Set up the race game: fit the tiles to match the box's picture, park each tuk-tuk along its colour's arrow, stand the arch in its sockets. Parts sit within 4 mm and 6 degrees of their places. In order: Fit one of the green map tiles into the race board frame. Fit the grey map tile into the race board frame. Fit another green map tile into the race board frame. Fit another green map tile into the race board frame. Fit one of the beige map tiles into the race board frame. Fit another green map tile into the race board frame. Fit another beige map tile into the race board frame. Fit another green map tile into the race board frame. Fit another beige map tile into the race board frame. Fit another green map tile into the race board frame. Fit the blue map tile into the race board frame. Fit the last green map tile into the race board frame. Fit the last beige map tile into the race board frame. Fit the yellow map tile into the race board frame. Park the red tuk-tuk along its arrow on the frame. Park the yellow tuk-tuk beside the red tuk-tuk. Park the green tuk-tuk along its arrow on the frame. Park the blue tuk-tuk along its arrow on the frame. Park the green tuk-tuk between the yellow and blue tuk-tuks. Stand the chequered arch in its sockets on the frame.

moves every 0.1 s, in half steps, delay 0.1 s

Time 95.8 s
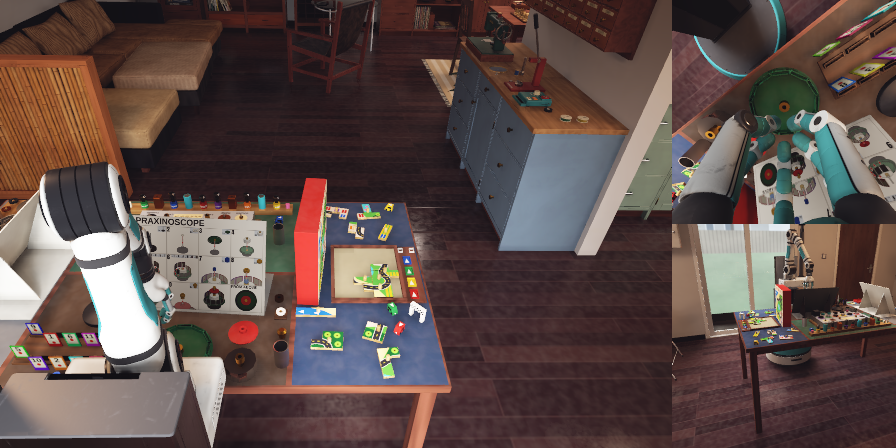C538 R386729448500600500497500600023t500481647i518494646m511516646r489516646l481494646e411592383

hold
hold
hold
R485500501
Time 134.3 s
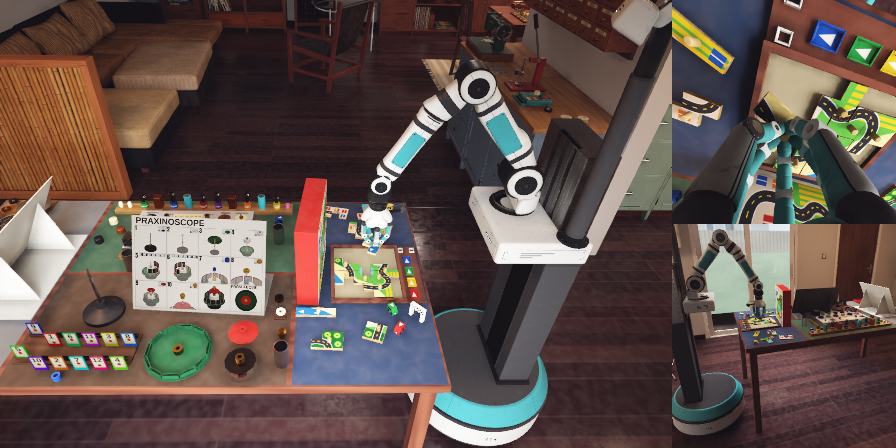C538 R539754556500600502436501423006t500489646i511497647m507509647r494509646l490497647e599608555

R447498392497580501500
R439500395499580502500
R435502402499578502500
R436508411497578501500
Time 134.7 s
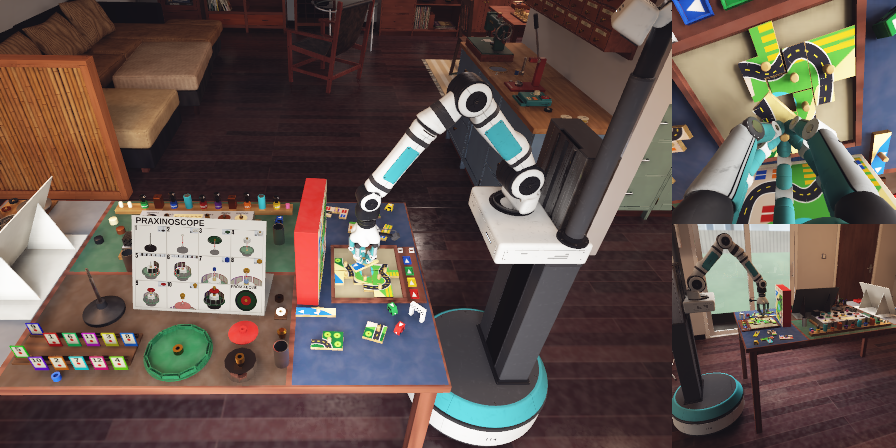C538 R527754533500600502404501471006t500489646i511497647m507509647r494509646l490497647e593612544

R450514434497570501500
R467516457499556502500
R484514481499534502500
R496512494499516502500
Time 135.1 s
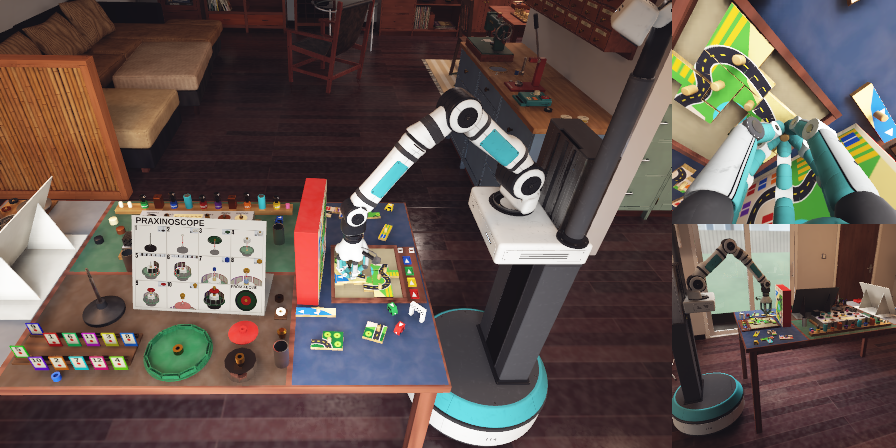C538 R517757520501600502401500516006t500489646i511497647m507509647r494509646l490497647e586620537

R500506500
hold
Ri480505488r511486488l520505487
hold
hold
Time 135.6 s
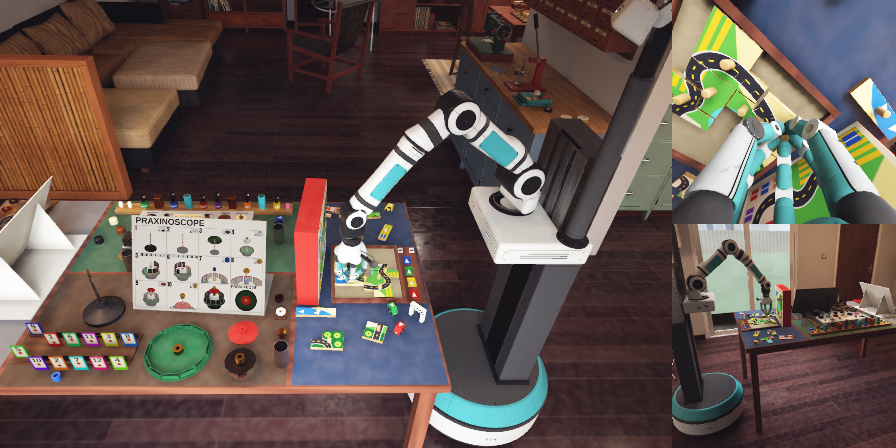C538 R517758520500600502402500520006t500489646i511496647m507509647r494509646l490497647e585622536

hold
R501498503
R500498504
hold
hold
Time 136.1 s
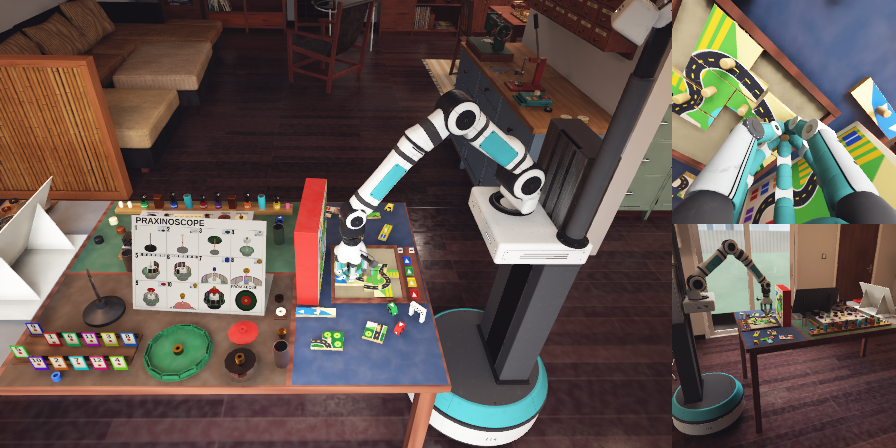C538 R517758520500600502402500520006t500489646i511496647m507509647r494509646l490497647e585622537

hold
R504502501498498499500
R502508501497496501500
R501516503
R501520503
